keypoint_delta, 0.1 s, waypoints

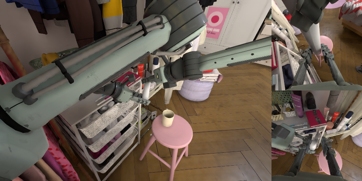R 58 319 480, -38 63 67, 90 9 42, 34. L 41 426 474, 73 60 32, 43 -3 -90, 31. Head 26 38. Camera 1153, 0 62 79, 100 0 0

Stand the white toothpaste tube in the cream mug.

R500499499523503512478498490 L500500500498499504502499496 E500500
